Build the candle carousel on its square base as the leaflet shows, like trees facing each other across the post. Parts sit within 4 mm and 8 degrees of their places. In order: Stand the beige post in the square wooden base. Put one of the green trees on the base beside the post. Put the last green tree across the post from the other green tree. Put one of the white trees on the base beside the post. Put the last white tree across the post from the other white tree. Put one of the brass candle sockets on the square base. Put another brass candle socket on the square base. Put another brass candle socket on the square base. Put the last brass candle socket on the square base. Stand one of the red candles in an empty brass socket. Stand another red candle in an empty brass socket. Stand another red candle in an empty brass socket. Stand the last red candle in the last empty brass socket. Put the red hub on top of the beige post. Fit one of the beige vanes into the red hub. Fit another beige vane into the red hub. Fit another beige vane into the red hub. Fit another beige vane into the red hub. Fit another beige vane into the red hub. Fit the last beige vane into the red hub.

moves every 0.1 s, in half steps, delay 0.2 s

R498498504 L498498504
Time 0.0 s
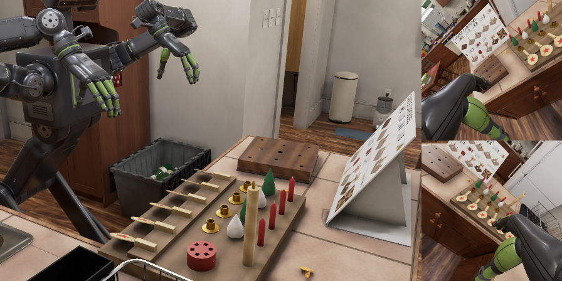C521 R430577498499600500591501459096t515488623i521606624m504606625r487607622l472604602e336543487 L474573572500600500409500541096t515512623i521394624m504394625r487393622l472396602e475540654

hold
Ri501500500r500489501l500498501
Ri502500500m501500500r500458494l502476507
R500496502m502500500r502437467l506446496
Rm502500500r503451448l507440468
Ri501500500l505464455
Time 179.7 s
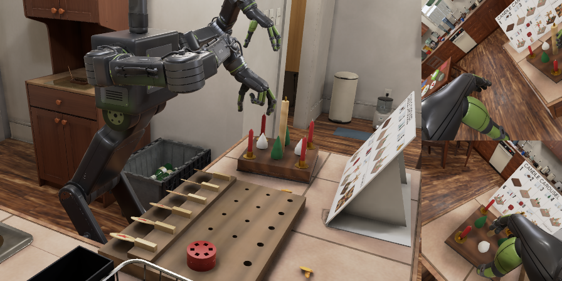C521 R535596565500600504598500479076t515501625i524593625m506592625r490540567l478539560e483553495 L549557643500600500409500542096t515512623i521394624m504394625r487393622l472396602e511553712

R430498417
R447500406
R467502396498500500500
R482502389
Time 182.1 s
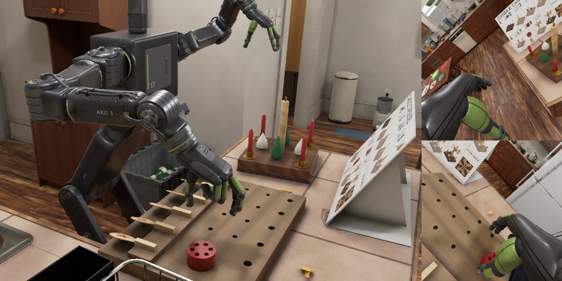C521 R502607430500600502598501479076t515501625i524593625m506592625r490540567l478539560e412563468 L549557642500600500409500542096t515512623i521394624m504394625r487393622l472396602e511553713

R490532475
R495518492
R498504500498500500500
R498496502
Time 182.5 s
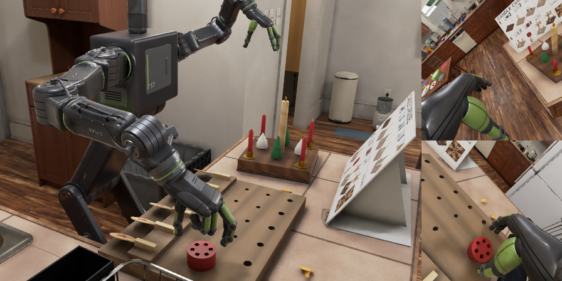C521 R498615417500600501598501479076t515501625i524593625m506592625r490540567l478539560e417565467 L549557642500600500409500542096t515512623i521394624m504394625r487393622l472396602e511553713

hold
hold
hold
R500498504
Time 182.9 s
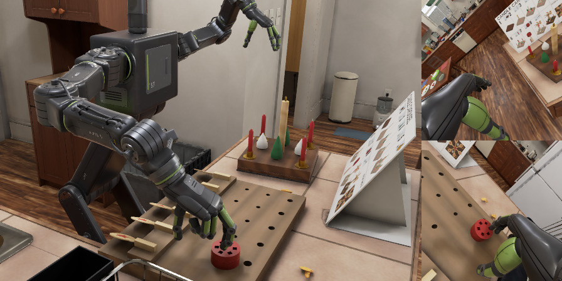C521 R498615417500600501598500479076t515501625i524593625m506592625r490540567l478539560e417565467 L549557642500600500409500542096t515512623i521394624m504394625r487393622l472396602e511553713

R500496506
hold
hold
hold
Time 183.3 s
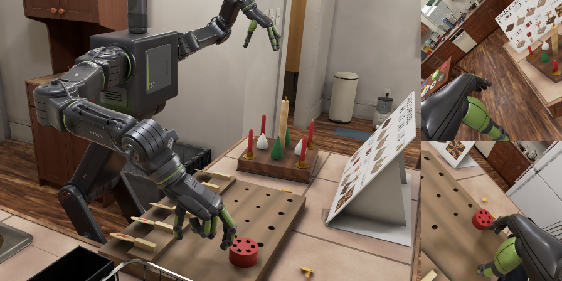C521 R498615417500600501598500479076t515501625i524593625m506592625r490540567l478539560e417565467 L549557642500600500409500542096t515512623i521394624m504394625r487393622l472396602e511553713

R514498503
R532498506
R551498510
R561498512
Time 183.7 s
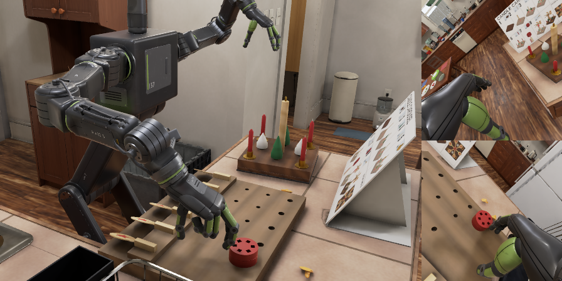C521 R500615418500600501598500479076t515501625i524593625m506592625r490540567l478539560e418565467 L549557642500600500409500542096t515512623i521394624m504394625r487393622l472396602e511553713

R565498513
R559498512
R545496509
R530496506
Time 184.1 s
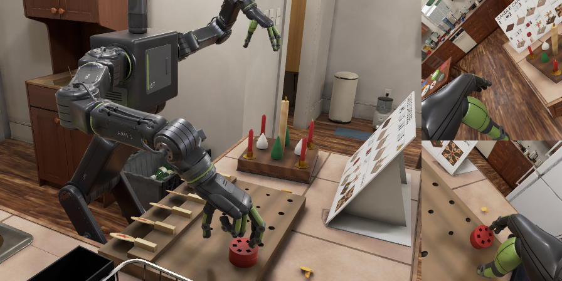C521 R514616420499600501598501479076t515501625i524593625m506592625r490540567l478539560e428566467 L549557642500600500409500542096t515512623i521394624m504394625r487393622l472396602e511553713

R514498505
hold
hold
hold
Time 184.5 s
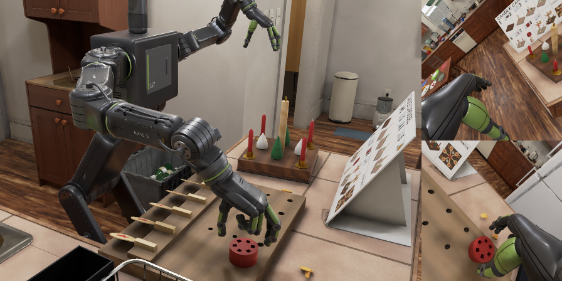C521 R520616421500600500598500479076t515501625i524593625m506592625r490540567l478539560e435566468 L549557642500600500409500542096t515512623i521394624m504394625r487393622l472396602e511553713

hold
hold
R498516500t500504500i500495500m500495500
R498534500
R498540500t500504500i500495500m500495500
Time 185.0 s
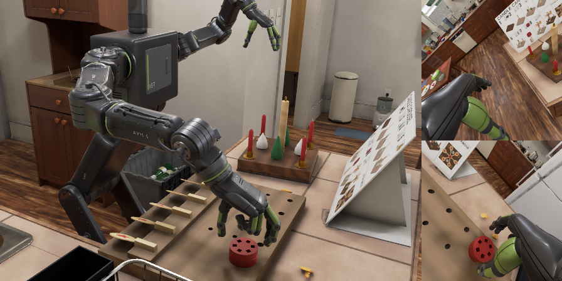C521 R520616421500600500598500479076t515502625i524592625m506592625r490540567l478539560e435566468 L549557642500600500409500542096t515512623i521394624m504394625r487393622l472396602e511553713

R498532500t500504500i500495500m500495500
R498518502t500504500i500495500m500495500
R498504502t500504500i500495500m500495500
Rt500504500i500495500m500495500
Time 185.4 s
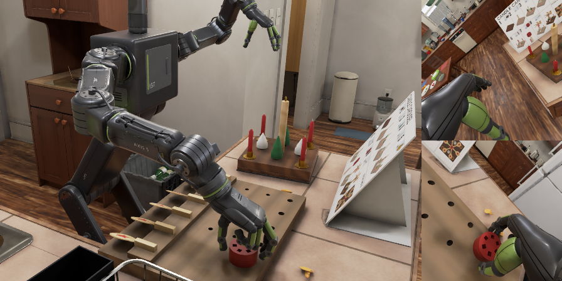C521 R520624421500600500598501479063t515507625i524585625m506585625r490540567l478539560e436570469 L549557642500600500409500542096t515512623i521394624m504394625r487393622l472396602e511553713

Rt500504500i500495500m500495500
Rt500504500i500495500m500495500
Rt500501500i500499500m501500500
Rt500506500i499498500m500499500r500501499l501501499
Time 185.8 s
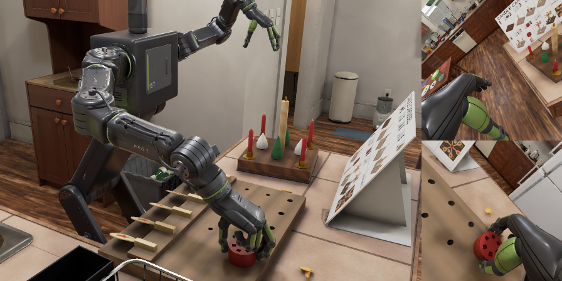C521 R519625421500600500598500479054t515510625i524580626m506579625r490540567l478539560e436570469 L549557642500600500409500542096t515512623i521394624m504394625r487393622l472396602e511553713

Rt501512499i499495499m500496499r500500497l501500497
Rt501516498i499493499m500494498l501500497
Rt501514498m500493498r500500497l501500497
Rt501515498i499491499m500492498r500500497l501500497
Rm500492499r500500497
R498494502r500500497l500500498
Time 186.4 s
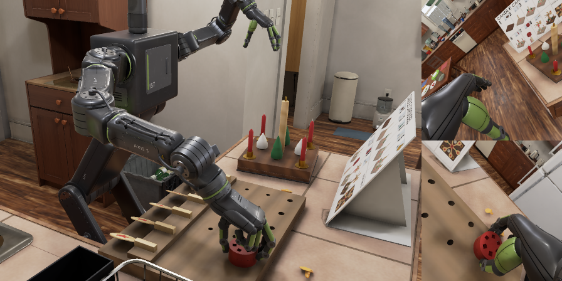C521 R519625421500600500598500479052t515512624i524579625m506579625r490540563l479539557e436570469 L549557642500600500409500542096t515512623i521394624m504394625r487393622l472396602e511553713

R500480506r500501497l500500498
R503464512500498500500e496480498
R508450529500492500500r500501497l500501498
R514440551500486500500
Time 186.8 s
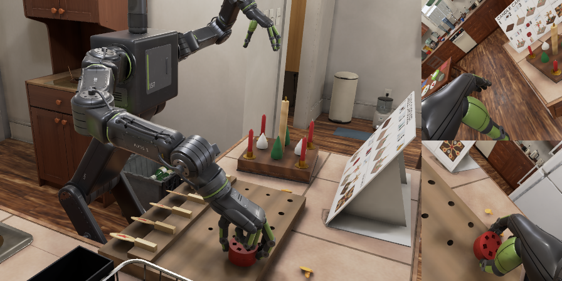C521 R520623421500600500598500479052t515512624i524579625m506579625r490540560l479539554e436570469 L549557642500600500409500542096t515512623i521394624m504394625r487393622l472396602e511553713

R521436571500480500500
R526438584500478500500t500515498r500501499l500501499
R531444592500476500500
R531448592500474500500
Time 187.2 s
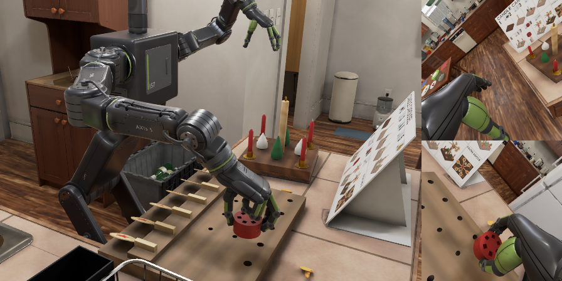C521 R523612431500600500599500489052t515512624i524579625m506578625r490541557l479540552e433565468 L549557642500600500409500542096t515512623i521394624m504394625r487393622l472396602e511553713

R531452594502474500500r499502499l500501500e512482501 Le500500500
R529454594502474500500e514478503
R529456596502472500500
R531456596500472500500
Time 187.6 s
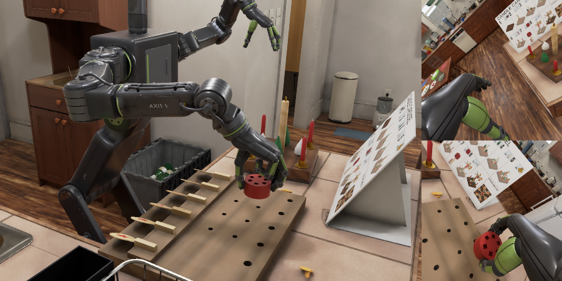C521 R529601451500600500600500507052t515512624i524579625m506578625r490542556l478541551e433561468 L549557642500600500409500542096t515512623i521394624m504394625r487393622l472396602e511553713

R531458598500474500500
R531460596502474500500
R531462596502474500500
R529462598500474500500e545484513
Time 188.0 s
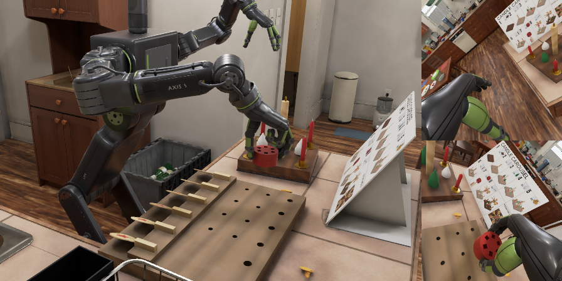C521 R535592472499600500596501527052t515512624i524579625m506578625r489543556l478542551e439558469 L549557642500600500409500542096t515512623i521394624m504394625r487393622l472396602e511553713

R529462598502472500500e547478517
R531460598502472498500
R531464596500474500500
R531462598500474500500
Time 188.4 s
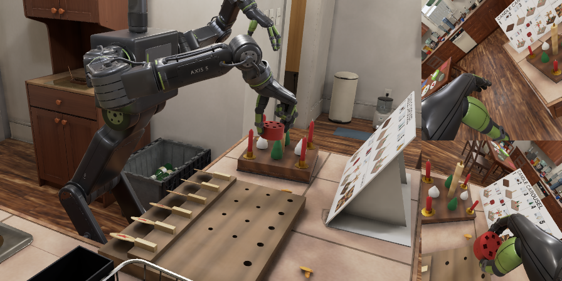C521 R542584494500600500589500547052t515512624i524579625m506578625r489543556l478542551e449554472 L549557642500600500409500542096t515512623i521394624m504394625r487393622l472396602e511553713

R529466598502472500500
R529468596502472498500e563482538
R531468596500474498500e561478544
R529470598500474500500e566478551
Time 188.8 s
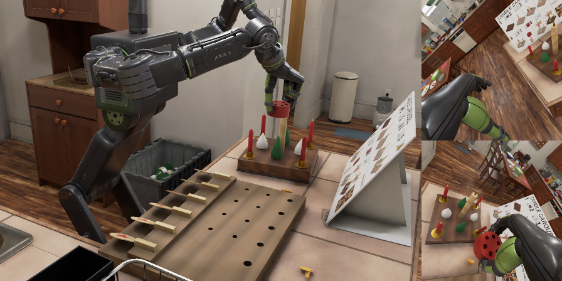C521 R548576515499600501577500564052t515512624i524579625m506578625r489543556l478542551e463551479 L549557643500600500409500542096t515512623i521394624m504394625r487393622l472396602e511553713

R529474598502472500500e566484557
R529478596502474500500
R524488585500478500500
R519496567500482498500
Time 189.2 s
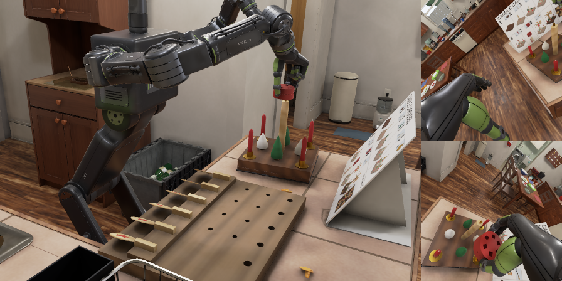C521 R555570537499600501562500578052t515512624i524579625m506578625r489543556l478542551e476546490 L549557643500600500409500542096t515512623i521394624m504394625r487393622l472396602e511553713

R511510541500488498500
R503520520500492500500
R500514506
R498502502502500498500
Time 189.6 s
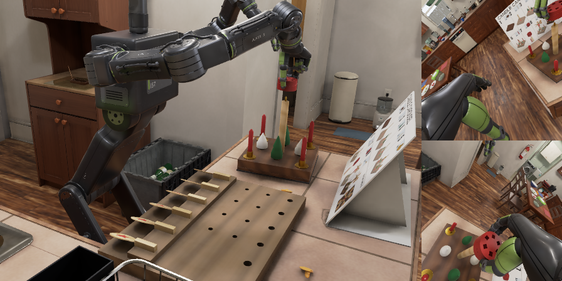C521 R560570552499600500551500586052t515512624i524579625m506578625r489543556l478542551e485546500 L549557643500600500409500542096t515512623i521394624m504394625r487393622l472396602e511553713

hold
hold
hold
hold
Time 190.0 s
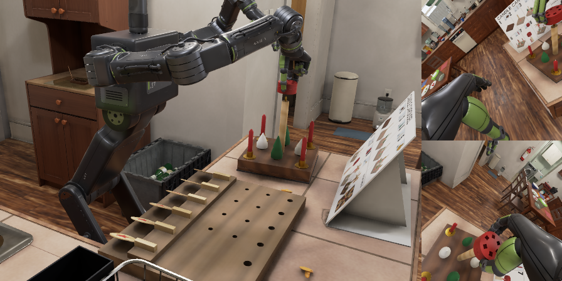C521 R560572553500600501549499587052t515512624i524579625m506578625r489543556l478542551e486547501 L549557643500600500409500542096t515512623i521394624m504394625r487393622l472396602e511553713

R496498496
R494498494
hold
hold
hold
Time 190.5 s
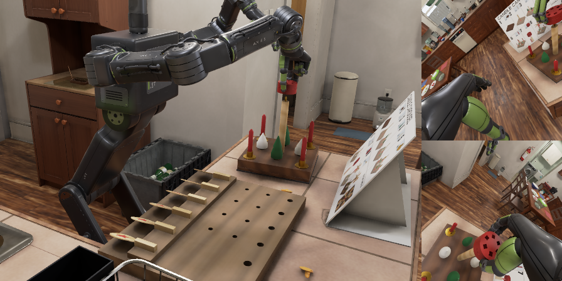C521 R560572553500600501550499587052t515512624i524579625m506578625r489543556l478542551e486548500 L549557643500600500409500542096t515512623i521394624m504394625r487393622l472396602e511553713

R496504500
R494510500
R494510498
R496508498
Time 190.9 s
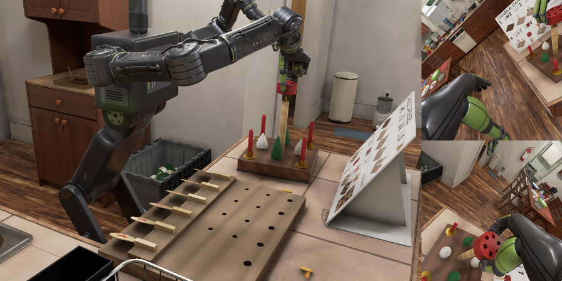C521 R560573553500600501549499587052t515512624i524579625m506578625r489543556l478542551e486548500 L549557643500600500409500542096t515512623i521394624m504394625r487393622l472396602e511553713

R500508500
R502508500
R500508500
R496510498e502500500
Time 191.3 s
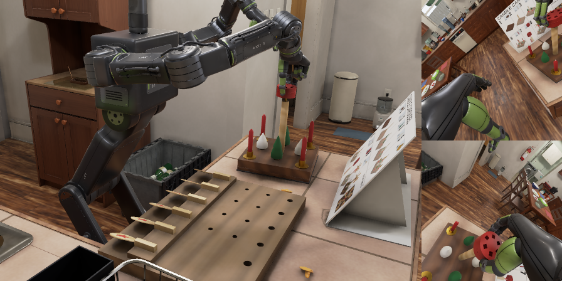C521 R560575553500600501549499587052t515512624i524579625m506578625r489543556l478542551e486549500 L549557643500600500409500542096t515512623i521394624m504394625r487393622l472396602e511553713

R494512498e500498498
R494512498500500500500e500506498
R496508498e504506502
Rt501515499i500492499m499492498
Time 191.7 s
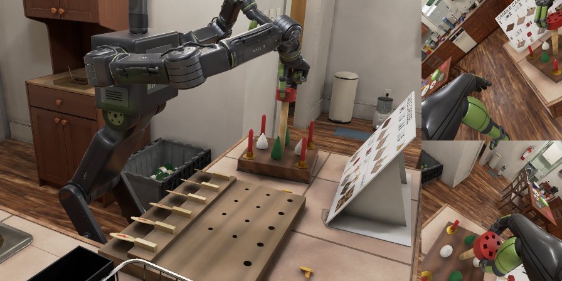C521 R560578553499600501549500587052t515512624i524579625m506578625r489543556l478542551e485550499 L549557643500600500409500542096t515512623i521394624m504394625r487393622l472396602e511553713

hold
hold
Rt501511499i500494500m500494499
Rt500504500i500498500m500498500
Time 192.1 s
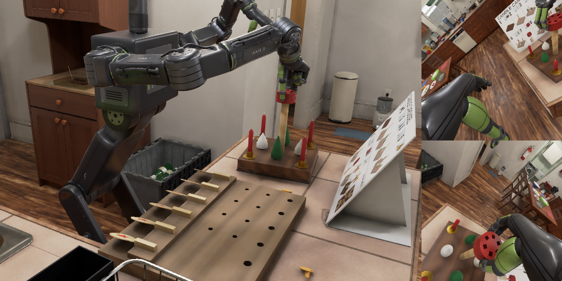C521 R560579553499600501549500587051t515512624i524579625m505578625r489543556l478542551e485551499 L549557643500600500409500542096t515512623i521394624m504394625r487393622l472396602e511553713

R496500500t500499500i500501500m500501500
Rt500497500i499503500m500503500
Rt500495500i499505500m500505500
R498498498t500488500i499513500m501513500r500498504l501498504
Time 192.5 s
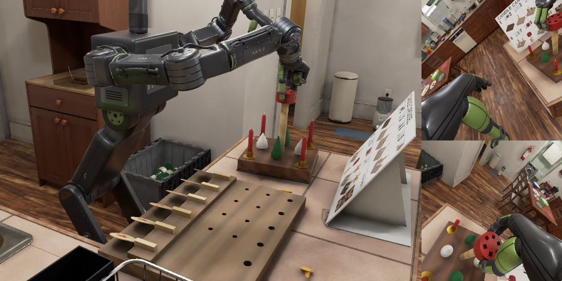C521 R560579553499600501549500587054t515510625i525580625m505579625r489543556l478542551e485551499 L549557643500600500409500542096t515512623i521394624m504394625r487393622l472396602e511553713

Rt500492500i500510500m501511500r500499503l500499503
Rr500498506l501498505
R496496498r500500504l500500503
R496484498t500501500r500500504l500500503
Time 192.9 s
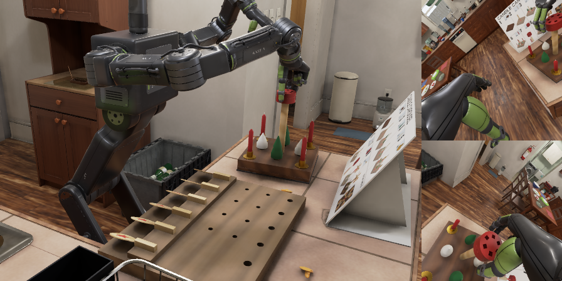C521 R560580553499600501550500587076t515501625i524592626m506592625r490542559l478540554e485551499 L549557643500600500409500542096t515512623i521394624m504394625r487393622l472396602e511553713

R496468498r500500502l500500502
R496452500r500500502
R496444500l501500501
R496448500r500500501l501500501
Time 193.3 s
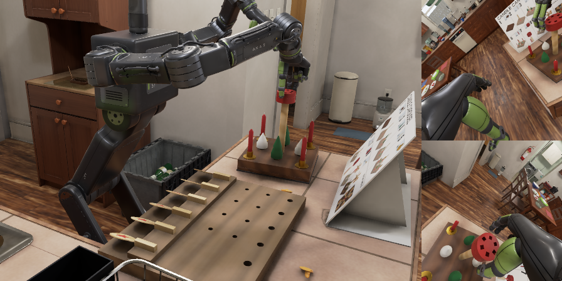C521 R560575553499600501550500587076t515501625i524592626m506592625r490541564l478540558e485549499 L549557643500600500409500542096t515512623i521394624m504394625r487393622l472396602e511553713

R496460500r500499501
R496476498
Rr500499501l500499501
hold
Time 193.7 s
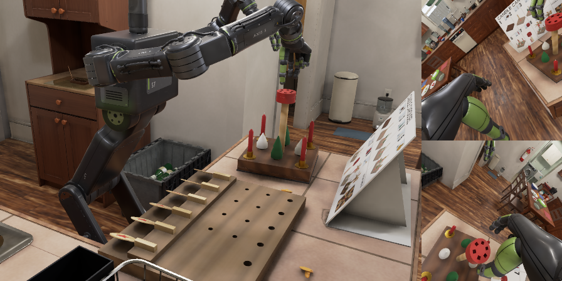C521 R560566553499600501550500587076t515501625i524592626m506592625r490541565l479540559e486544502 L549557643500600500409500542096t515512623i521394624m504394625r487393622l472396602e511553713

hold
Rt500499500i499501500m500499500
Rt500497500i498505500m499486497
Rt500492500i495509500m499468484
Rt500489499i493511499m500457462
Rt500491498i494507498m501470458
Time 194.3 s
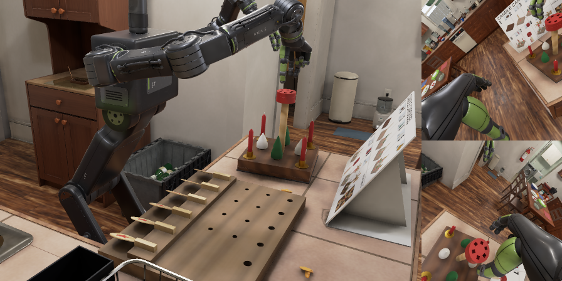C521 R560565553499600501550500587076t515500625i523594626m506588625r490540566l478539560e486544502 L549557643500600500409500542096t515512623i521394624m504394625r487393622l472396602e511553713

Rm501486473
hold
Rm500499494
Rt500499500
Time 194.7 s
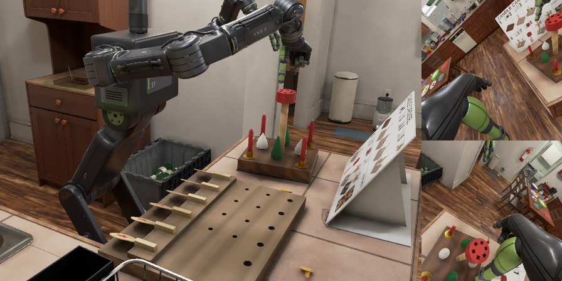C521 R560565553499600501550500587070t515489623i516603625m506545580r490540566l478539560e486544502 L549557643500600500409500542096t515512623i521394624m504394625r487393622l472396602e511553713

hold
hold
hold
R487494489t500505501i499498500
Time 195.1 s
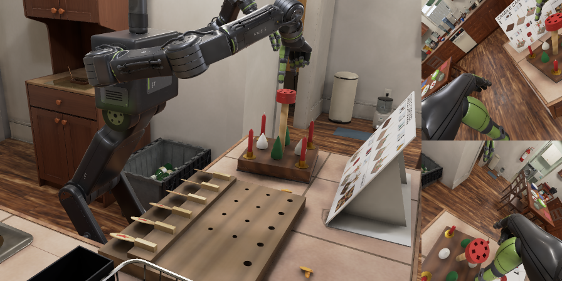C521 R560565553499600501550500587071t515487623i516603624m506544575r490540566l478539560e486544502 L549557643500600500409500542096t515512623i521394624m504394625r487393622l472396602e511553713

R476492478498500498500t500517502i499488501
R459504463498498496500t500516501i500488500e465504456
R444524450496498494500t500512500i500491499e447516438
R433542437495498492500t500511500i500491500e435530428
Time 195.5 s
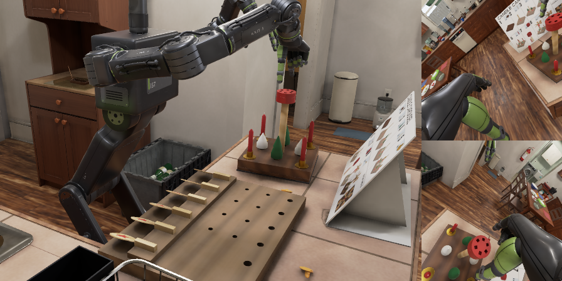C521 R557565550500600500549500587055t515499625i515594626m506544575r490540566l478539560e484544500 L549557643500600500409500542096t515512623i521394624m504394625r487393622l472396602e511553713

R429550433495498492500t500513500i500487500
R429554433495498492500t500513500i500488500
R431556435495498492500t500510500i500489500
R431560435496498494500t500508500i500489500
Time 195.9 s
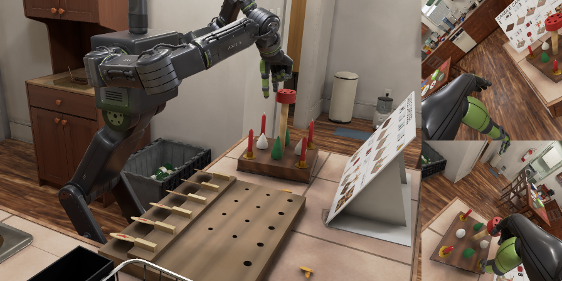C521 R543575536506600496548500588033t515514625i515580626m506544575r490540566l478539560e471549484 L549557642500600500409500542096t515512623i521394624m504394625r487393622l472396602e511554713

R433562435496500494500t500507500i500495500e411534458
R433564435498500494500t500503500i500495500e405530465
R433566437498498494500t500500499
R436570440496498494500t501504499i501492499m500500499r500500499l501501499
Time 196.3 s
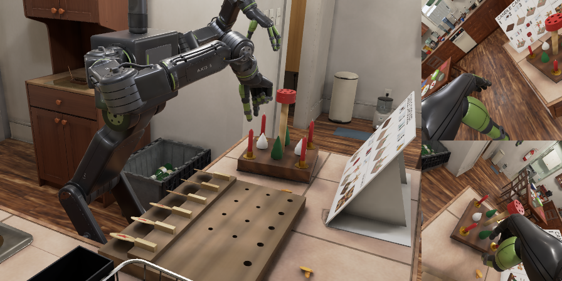C521 R530588521512599493547500588017t515525625i515570626m506544574r490540566l478539560e452558473 L549557643500600500409500542096t515512623i521394624m504394625r487393622l472396602e511553713

R442572444496498494500t501500500i500499500m500500499r501500500l501500500
R448576450496498494500t500504500i500496499r500500499
R457576459t499500500i499503500m500500501r500500501
R472564476498500498500
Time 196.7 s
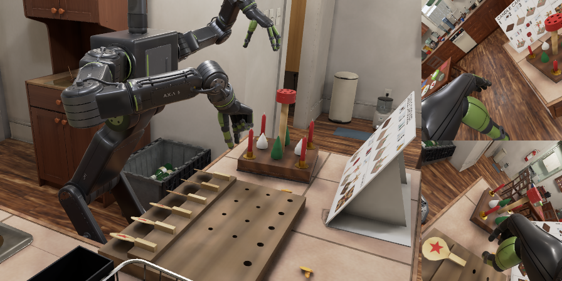C521 R517604508517598491546500589013t516526624i516565625m506544574r490540566l479539559e432565468 L549557642500600500409500542096t515512623i521394624m504394625r487393622l472396602e511553713

R487546489t500499500
R496524496
hold
hold
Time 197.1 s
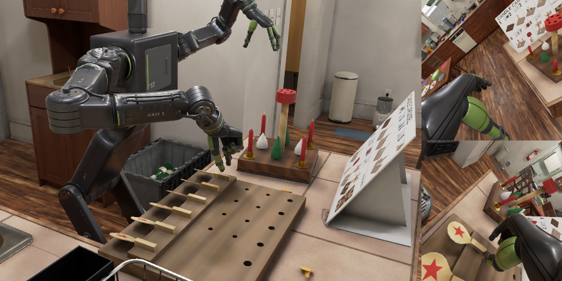C521 R512617503518598491546500589014t515527624i515567625m506544575r490540566l479539560e423569467 L549557642500600500409500542096t515512623i521394624m504394625r487393622l472396602e511553713

R496498502
R496500500t500504500i500496500
R496512502
R496524502500498500500t500504500i500495500
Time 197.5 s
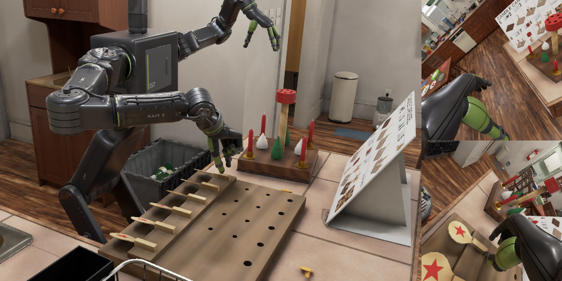C521 R512617503518598490546500589014t515527624i515567625m506544575r490540566l479539560e423570468 L549557642500600500409500542096t515512623i521394624m504394625r487393622l472396602e511553713

R496528502t500503500i501495500
R498524502t500503500i501495500
R498512502t500503500i501495500
Rt500503500i500495500
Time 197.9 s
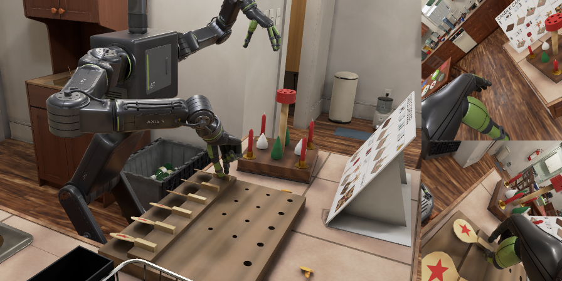C521 R512622504518598491545500589006t515532624i516561625m506544575r490540567l479539560e422571468 L549557642500600500409500542096t515512623i521394624m504394625r487393622l472396602e511553713

Rt500499500i500495500
R498500500t499500500i500497500
Rt500506499i501495498m500500499r500500499l500501499
Rt501512497i501491496m500500497r500500497l500500498
